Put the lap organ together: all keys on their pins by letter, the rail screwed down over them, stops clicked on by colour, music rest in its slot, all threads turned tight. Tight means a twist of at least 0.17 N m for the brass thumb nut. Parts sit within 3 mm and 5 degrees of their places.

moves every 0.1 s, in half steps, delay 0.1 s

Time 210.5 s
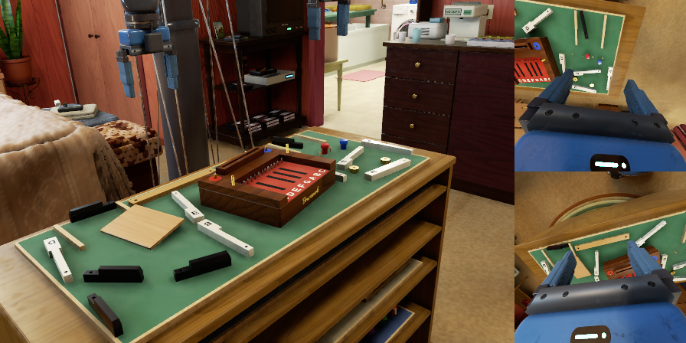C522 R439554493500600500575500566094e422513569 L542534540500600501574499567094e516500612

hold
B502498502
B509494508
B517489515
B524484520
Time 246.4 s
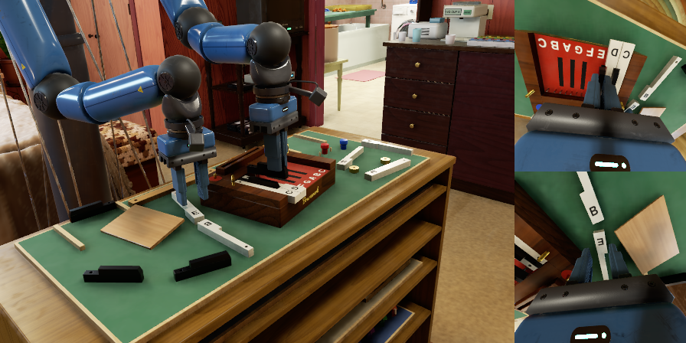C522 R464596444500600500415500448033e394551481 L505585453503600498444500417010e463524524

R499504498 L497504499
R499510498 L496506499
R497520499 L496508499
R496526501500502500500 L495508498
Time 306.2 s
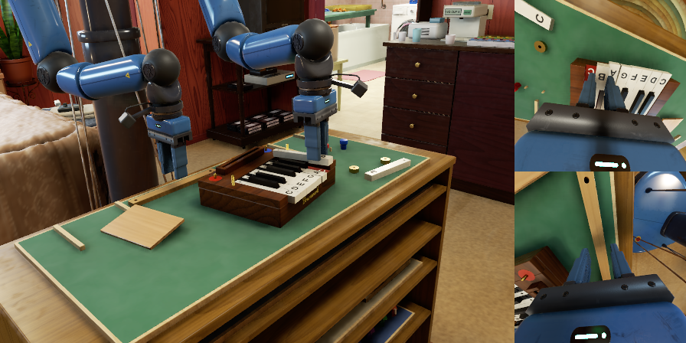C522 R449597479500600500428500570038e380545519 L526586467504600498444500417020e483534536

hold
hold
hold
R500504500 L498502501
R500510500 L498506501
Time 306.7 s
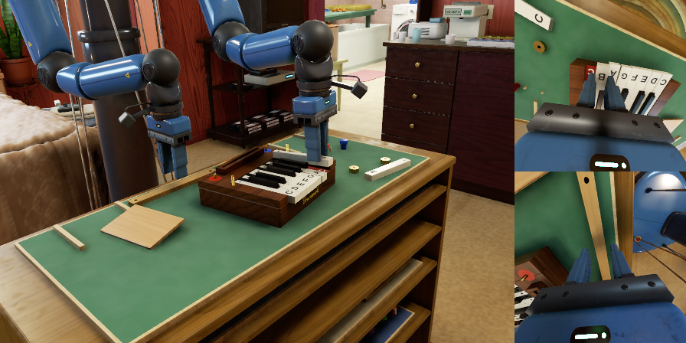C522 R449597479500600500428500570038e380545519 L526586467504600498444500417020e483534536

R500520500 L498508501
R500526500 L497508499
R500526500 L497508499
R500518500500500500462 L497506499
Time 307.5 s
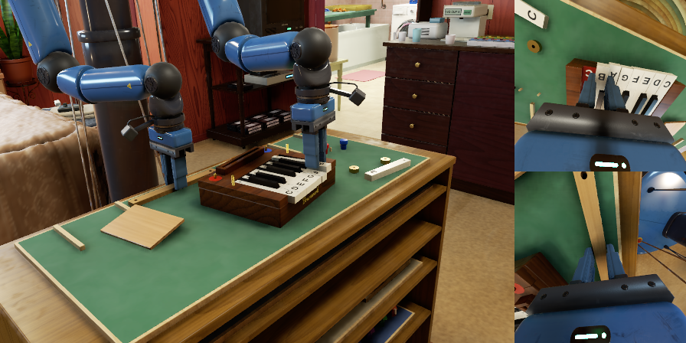C522 R449604479500600500428500570022e380545519 L526590466504600498443500417020e482534536

L497510499
L499508498498498501500
hold
hold
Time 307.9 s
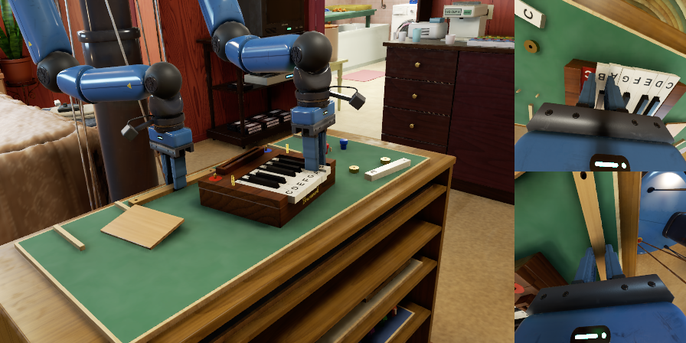C522 R449604479500600500428500570021e380545519 L525591466503600498443500418020e482534536

hold
hold
hold
R499500498
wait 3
L499502498
L499498498
L499488498
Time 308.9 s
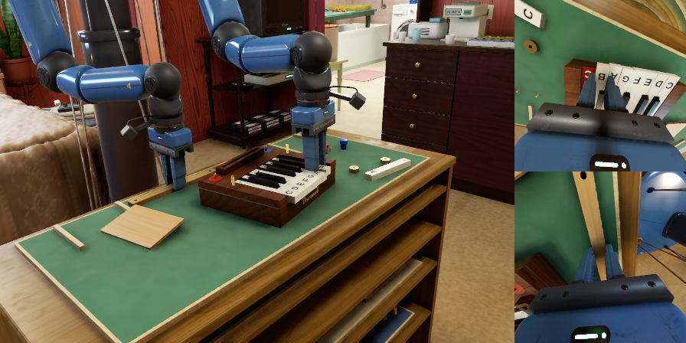C522 R449604479500600500428500570021e380545519 L525591466503600498443500418020e482534536

L499476498
L497474499
L497480499
L500488500
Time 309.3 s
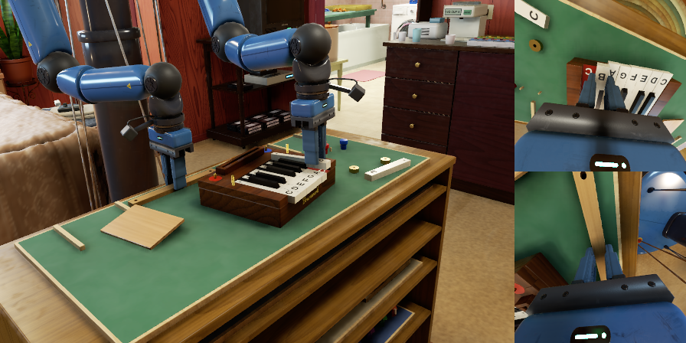C522 R449604479500600500428500570021e380545519 L525587466504600497444500417020e482534536

hold
hold
hold
L503502503
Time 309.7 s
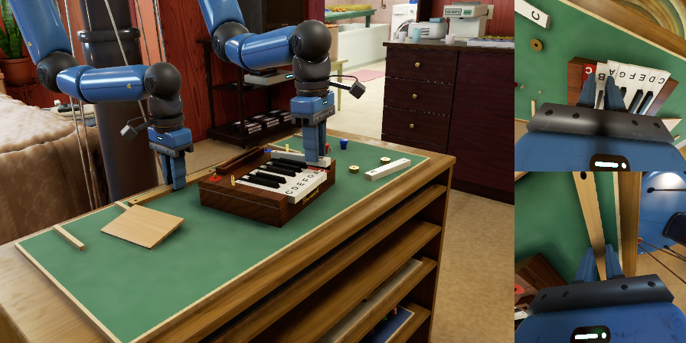C522 R449604479500600500428500570021e380545519 L525586466503600497444500417020e482534536

L506506506
L504508505
L498508501
L495508498
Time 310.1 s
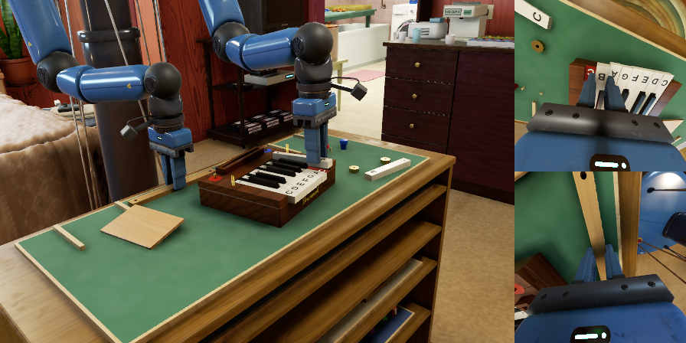C522 R449604479500600500428500570021e380545519 L526587467503600497444500417020e482534537

L495508498
L497506499
L497506499
L497508499500498500500
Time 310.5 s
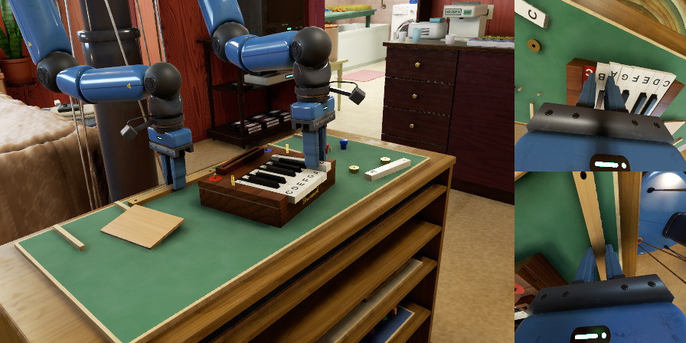C522 R449604479500600500428500570021e380545519 L525589467503600497444500417020e482534537

L497510499
L497512499
L497510499
hold
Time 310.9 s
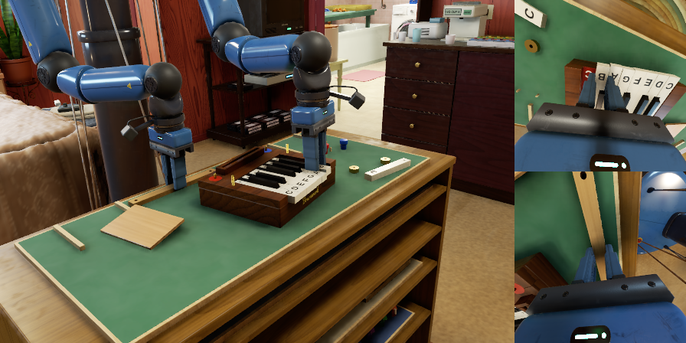C522 R449604479500600500428500570021e380545519 L525591467504600498444500417020e482534536

hold
L497502499
L497498499
L497488499
L497476499
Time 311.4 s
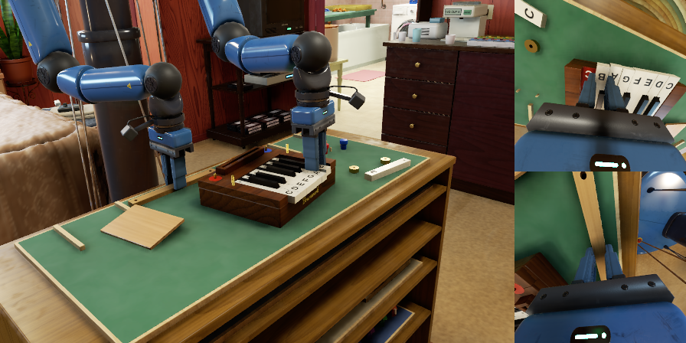C522 R449604479500600500428500570021e380545519 L525591467504600498444500417020e482534536

L497474499
L499478498
L500488500
hold
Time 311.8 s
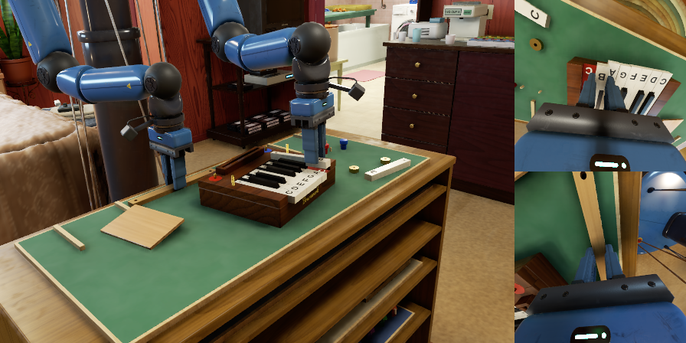C522 R449604479500600500428500570021e380545519 L525586466504600497444500417020e482534536

L500498500
hold
hold
hold
L505504502
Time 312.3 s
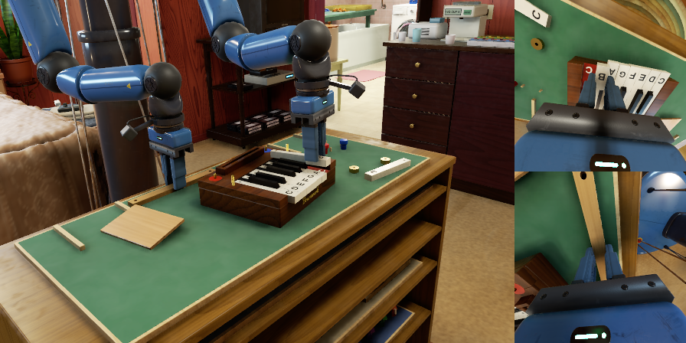C522 R449604479500600500428500570021e380545519 L525586466503600498445500417020e482534536

R500500500 L508508504500502500500
L505508502
L498508501
L496508499
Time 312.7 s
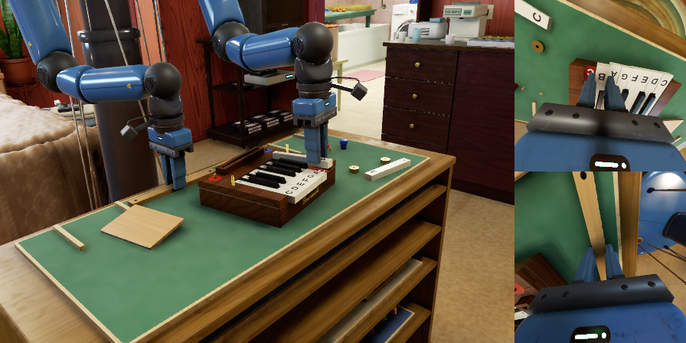C522 R449604479500600500428500570021e380545519 L526587467503600497444500417020e482534536

L496508499
L497506499
L497506499
L497508499
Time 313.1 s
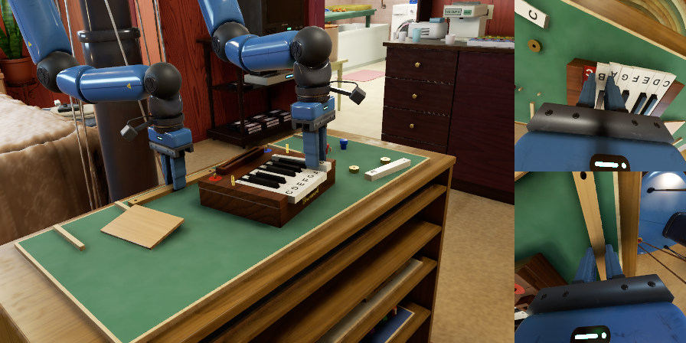C522 R449604479500600500428500570021e380545519 L526589467503600498444500417020e482534537

L497510499
L499510498
L499510498
hold
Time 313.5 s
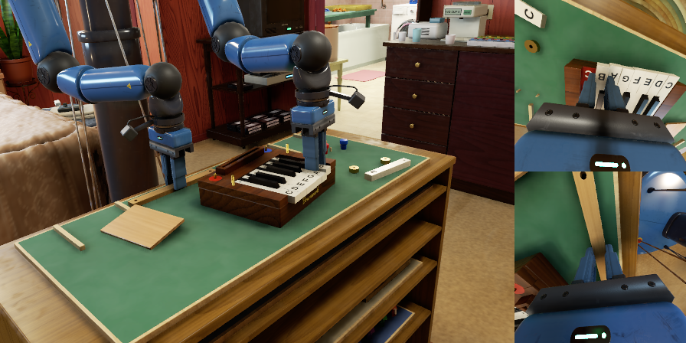C522 R449604479500600500428500570021e380545519 L525591466503600498443500418020e482534536

hold
hold
L500502500
L500498500
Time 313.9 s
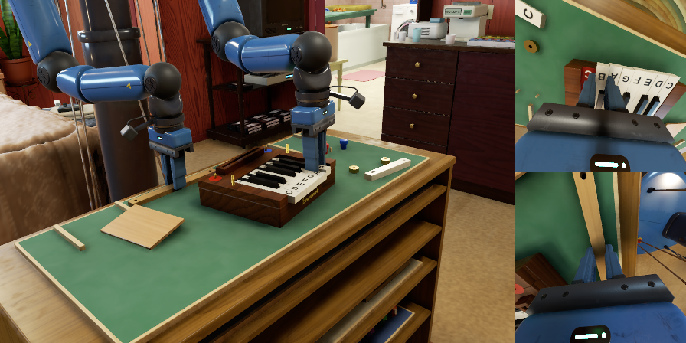C522 R449604479500600500428500570021e380545519 L525591466503600498443500418020e482534536

L499488498
L499476498
L497472499
L498478501
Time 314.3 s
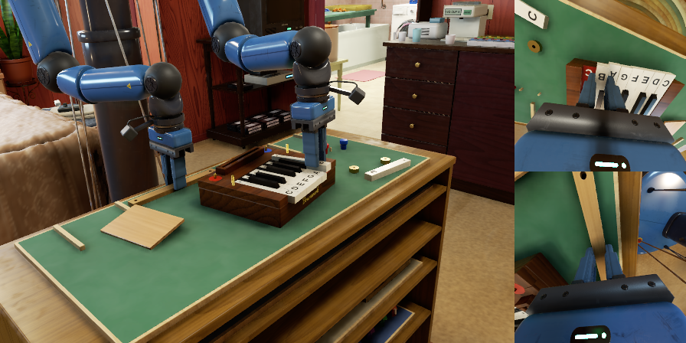C522 R449604479500600500428500570021e380545519 L525588466504600498443500418020e482534536

L500488500
hold
hold
hold
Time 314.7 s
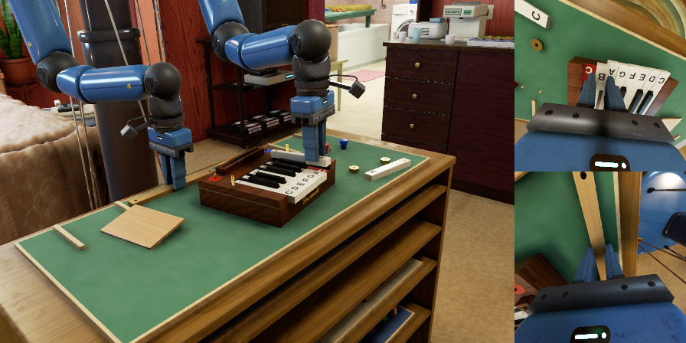C522 R449604479500600500428500570021e380545519 L525586466503600498444500417020e482534536

L506500504
L509502507
L506506506
L499508503
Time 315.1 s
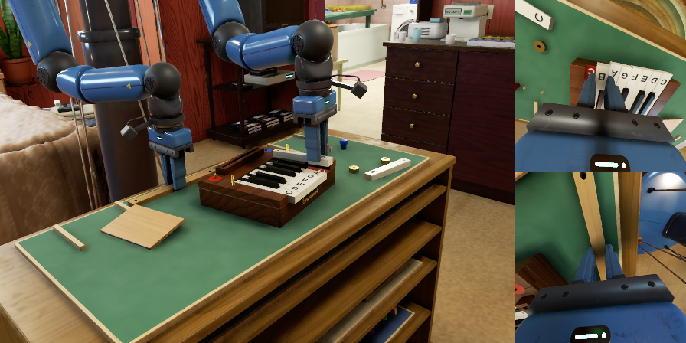C522 R449604479500600500428500570021e380545519 L527586467503600497444500417020e482534537

L496508499
L495508498
L495506498
L497504499
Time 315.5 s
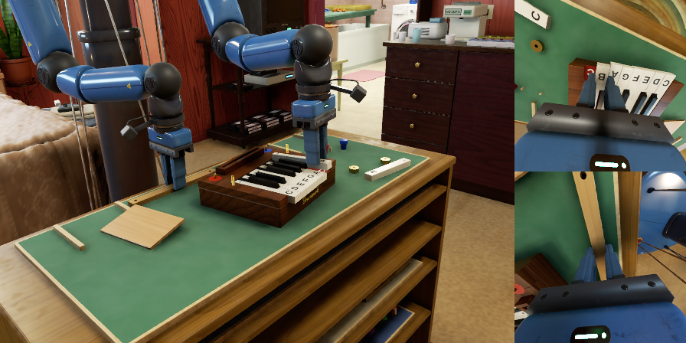C522 R449604479500600500428500570021e380545519 L526588467503600498444500417020e482534537

L500508500
L500512500
L500510500
L500508500
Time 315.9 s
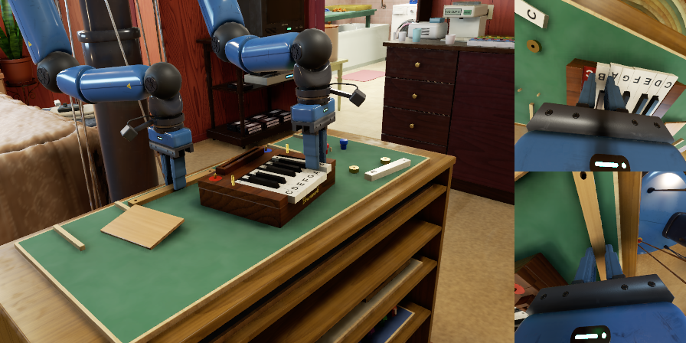C522 R449604479500600500428500570021e380545519 L526590467503600498444500417020e482534537

hold
L500500500
L500500500
hold
L500500500500500500510
R500494500 L500500500500500500505
R500482500
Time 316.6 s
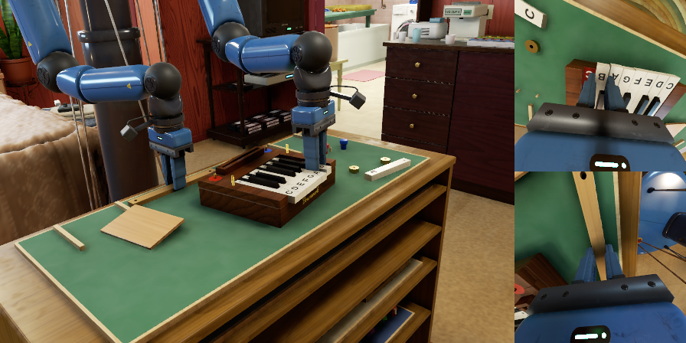C522 R449604479500600500428500570021e380545519 L526591467503600498444500417020e482534537

R500458500
R500438500500502500500
R500426500500506500500
R501424502500514500500 L500496500
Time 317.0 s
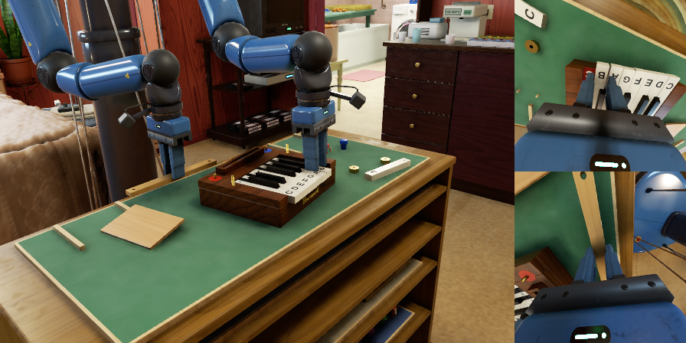C522 R449595479500600500429500570021e380545519 L526591467503600498444500417025e482534537

R504442501500536500500 L500486500500498500500
R507466502500558500500 L501476502500492500500
R507486502501576502500 L506482504500478500500
R509496501500586500500 L513492506499460503500
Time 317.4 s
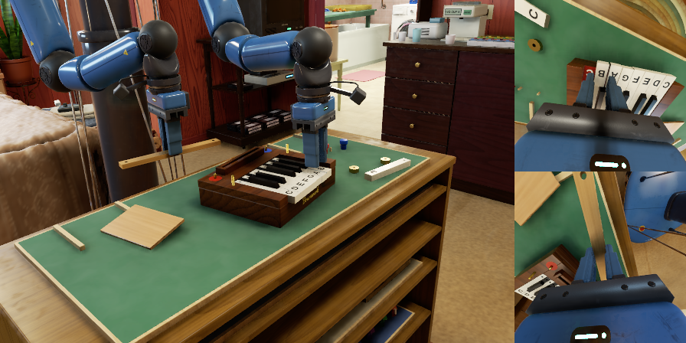C522 R450583479500600500450500586021e382544518 L526588467503600498446500416025e482534537

R509500501500590500500 L518498509499436503500
R510500503500592500500 L523500511499418503512
R510500503500592500500 L526500512497412503500
R510500503500592500500 L527498512497410503500
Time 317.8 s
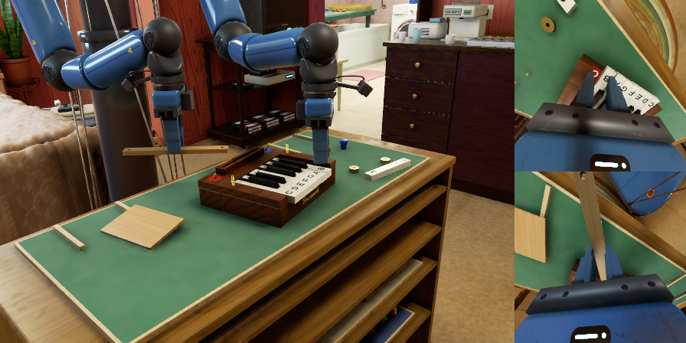C522 R452583479500600500514500599021e384543517 L529588469503600498488499401025e484534537

R510498503500592500500 L526498512499408503500
R509498501500592500500 L526500512499408503500
R509500501500592500500 L526500512499408503500
R510500503500592500500 L526500512499408503500
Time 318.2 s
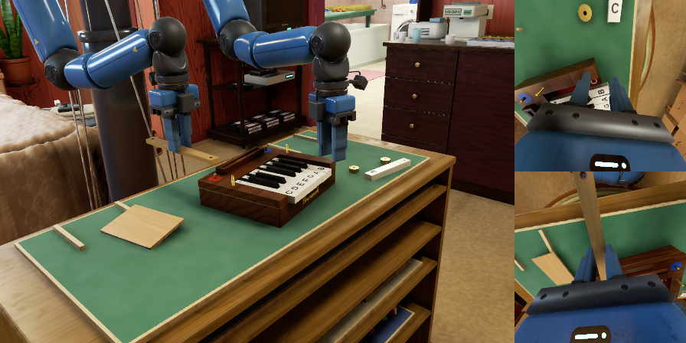C522 R454583480499600500575501567021e386543517 L535587471502600498554497416037e487533537

R510500503499592498500 L526500512499408503500
R510500503499592498500 L526498512499408503500
R509504501500590500500 L527498512498408501500
R509512501500588500500 L526500512498408501500
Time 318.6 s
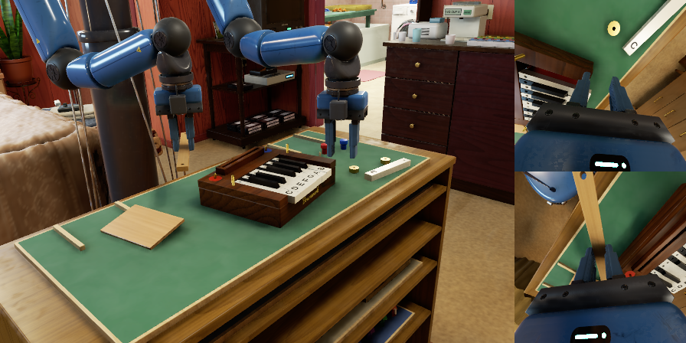C522 R456583480500600500600500503021e387542516 L541587474502600499596498471037e490532537

R509530501500576500500 L526500514499408503500
R507546502500558500500 L526498514499408503500
R503546501499534498500 L526498512499408503500
R501536502499514498500 L526500512499408503500
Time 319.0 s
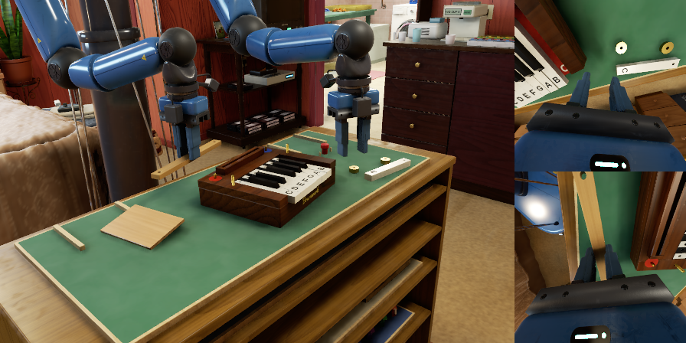C522 R458589481499600500586501449021e388542516 L547587477502600499592499539037e493530537

R500518500 L526500512499410503500
L526500512501410502500
R498500501500500500500 L526498512501408502500
L526498512500408500500
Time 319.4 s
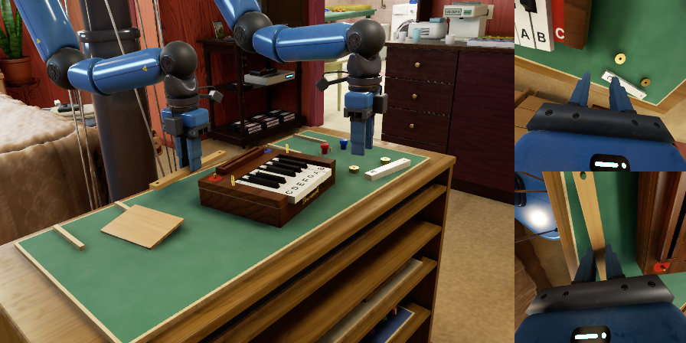C522 R458594481500600500583500444021e387543517 L553588479501600500546500589037e496529537

L526500512500408500500
L526500512501408502500
L523508511499416503500
L520518510500428500500
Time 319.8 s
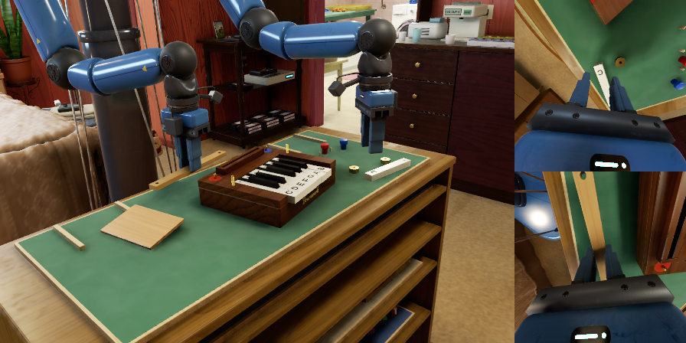C522 R458594481500600500583500444021e387543517 L558588482500600500478500598037e500526537

L513532508500450500500
L508540504500472500500
L503530501
L500512500
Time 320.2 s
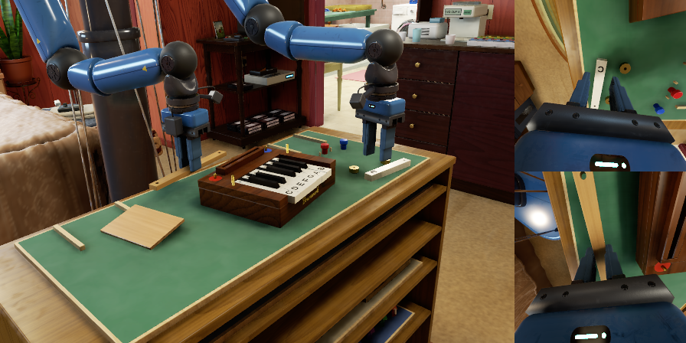C522 R458594481500600500583500444021e387543517 L562594484500600500442500581037e503524536

hold
hold
hold
L500504500500498500500
L501510502
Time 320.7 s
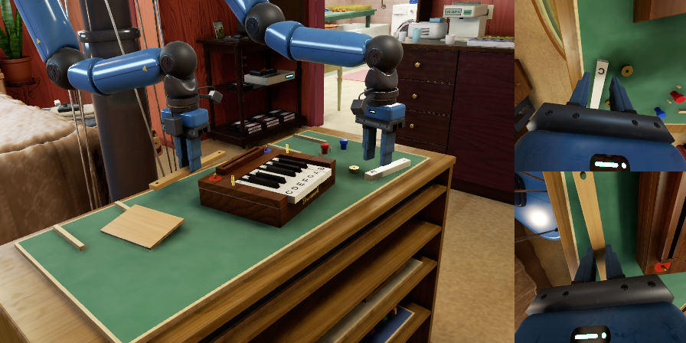C522 R458594481500600500583500444021e387543517 L562596484500600500441500581037e503524536

L501520502
L501526502
L501524502
L500516500
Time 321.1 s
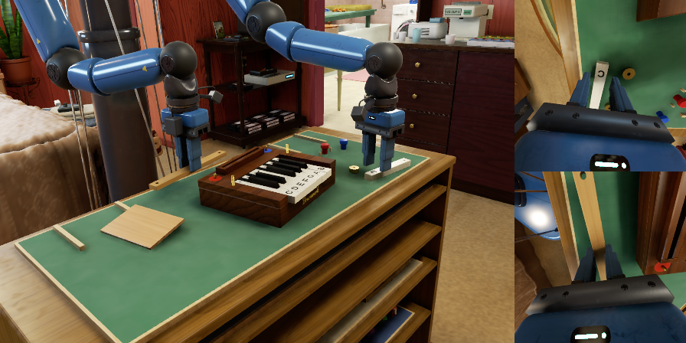C522 R458594481500600500583500444021e387543517 L562600484500600500441500580037e504523536

L500508500
hold
hold
L498498501500498500463
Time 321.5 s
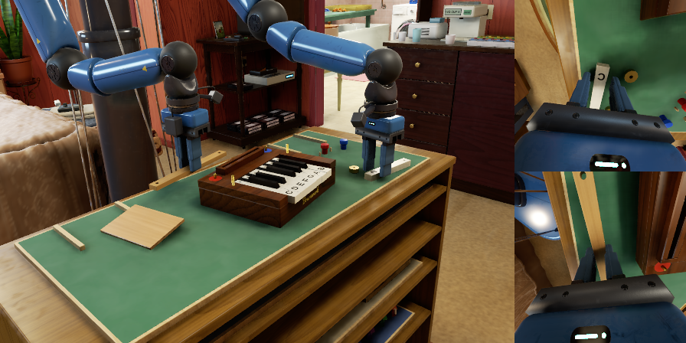C522 R458594481500600500583500444021e387543517 L562602484500600500441500580037e504522535

hold
L500500500
hold
hold
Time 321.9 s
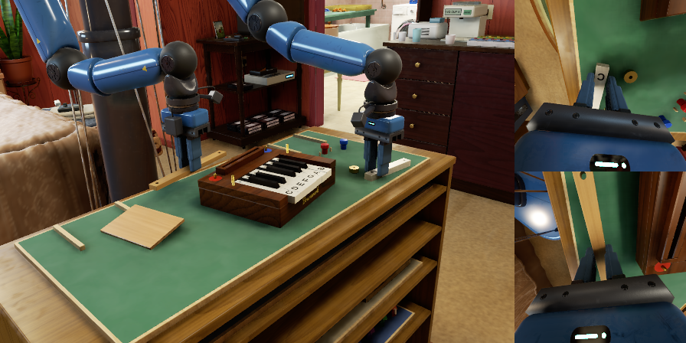C522 R458594481500600500583500444021e387543517 L562602484500600500440500580021e504523535

hold
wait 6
L500492500
L500480500500502500500
L496458499500512500500
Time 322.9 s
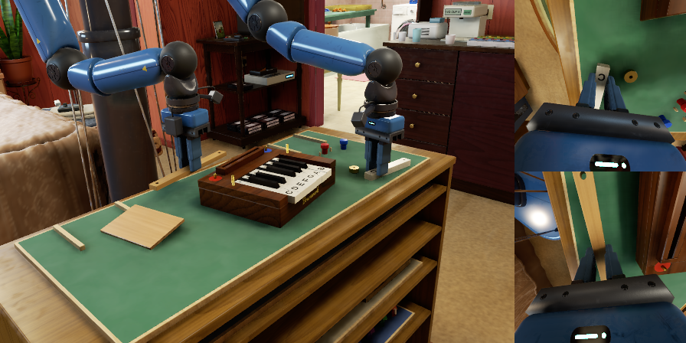C522 R458594481500600500583500444021e387543517 L562602484500600500440500580020e504523535

L493438498499524498500
L488426496499546498500
L480426492500568500500
L476446492500584500500
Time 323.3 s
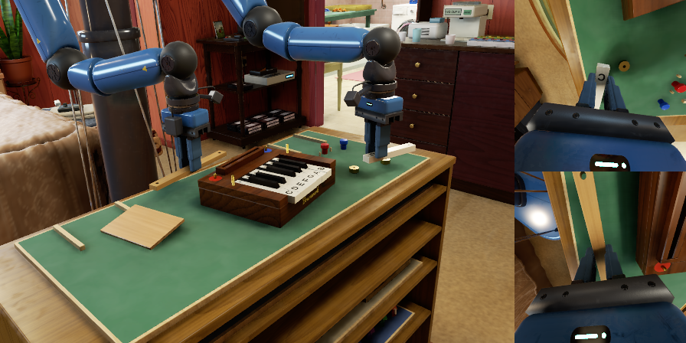C522 R458594481500600500583500444021e387543517 L561590483501600500457501590020e501526538

L476468492502590499500
L478486491502590499500
L477496489501592497500
L476500492499592498500
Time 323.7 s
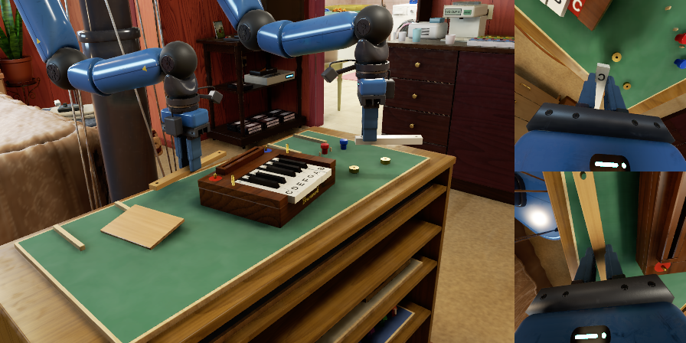C522 R458594481500600500583500444021e387543517 L555581481501600500521500598020e498528538

L476500492499592498500
L476500492501592497500
L475500490501592497500
L476498492501592497500
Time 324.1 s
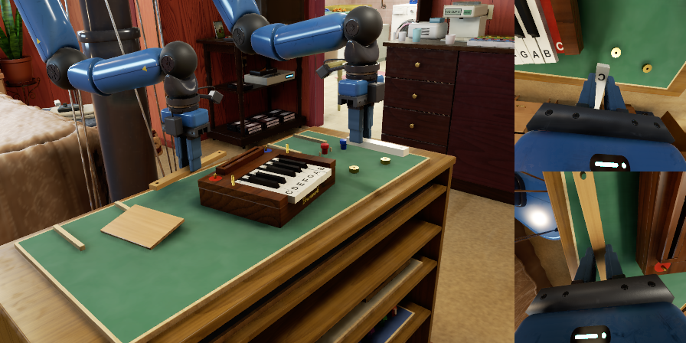C522 R458594481500600500583500444021e387543517 L550582479502600499579499561020e494530538

L476498492501592497500
L477500489501590497500
L478500491501592497500
L476498492501592497500
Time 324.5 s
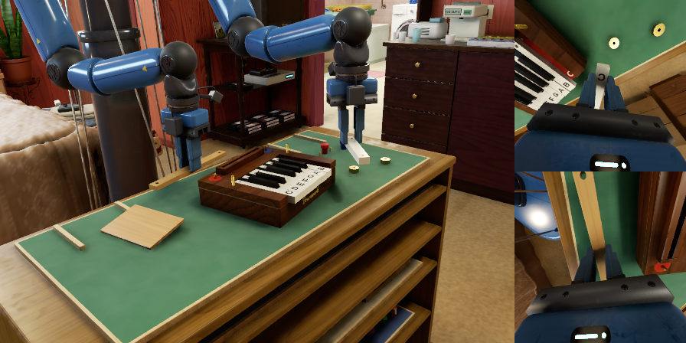C522 R458594481500600500583500444021e387543517 L545582477502600498600498497020e491532538

L475498490501592497500
L476500492503592497500
L476500492502592495500
L476500492501592497500
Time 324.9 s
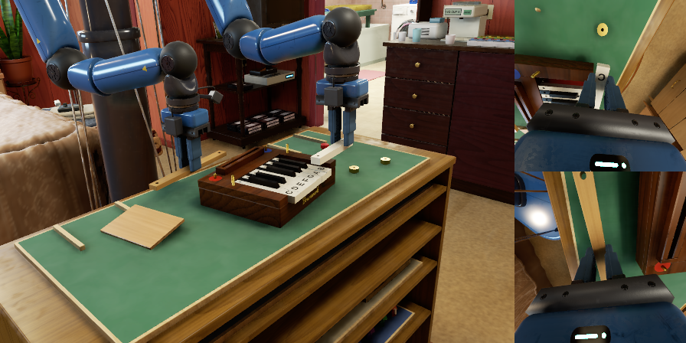C522 R458594481500600500583500444021e387543517 L540582475503600498574497433020e489533538

L476500492501590497500
L478498491503590497500
L478498491502592495500
L478500491503590497500
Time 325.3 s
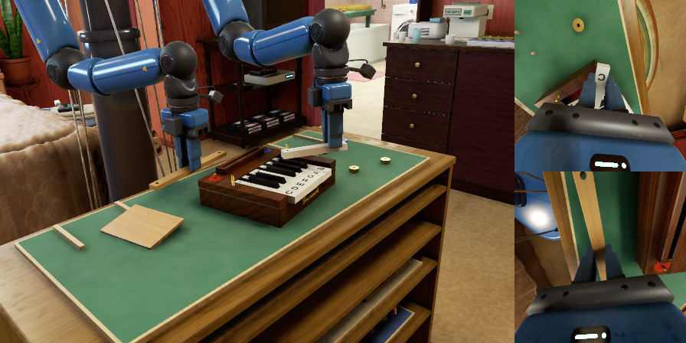C522 R458594481500600500583500444021e387543517 L535582473503600498514497401020e486534539

L476502492503584497500
L481504494501568497500
L488510496501548497500
L495516498500526500500
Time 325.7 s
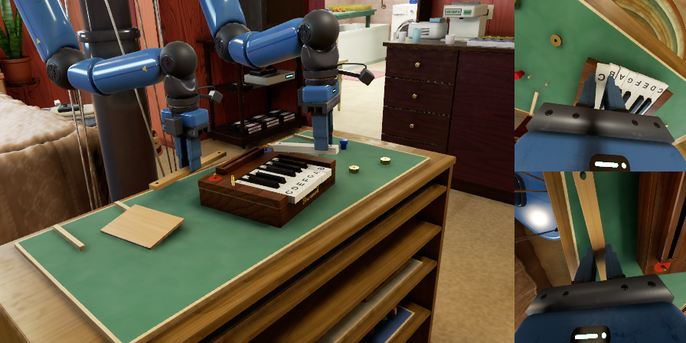C522 R458594481500600500583500444021e387543517 L530582471504600497454499411020e483535539

L497520499500508500500
L500512500
L500504500500500500500
hold
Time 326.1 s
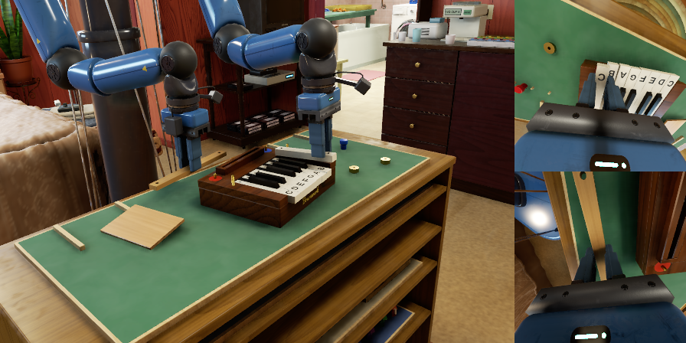C522 R458594481500600500583500444021e387543517 L529586471504600497444500417020e483535539

hold
L498502501
L498506501
L499508503
L499508504
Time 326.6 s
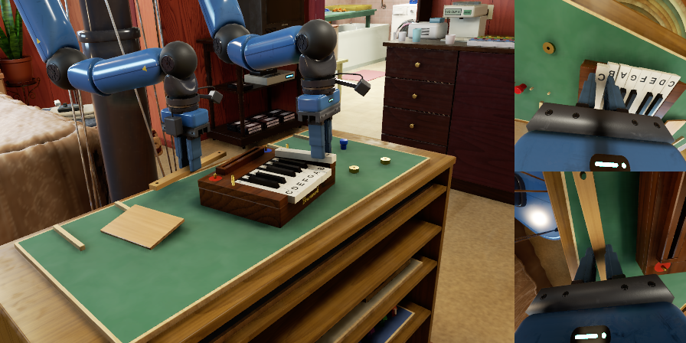C522 R458594481500600500583500444021e387543517 L529586471504600497444500417020e483535539

L499506504
L499506503
L498508501
L499512498
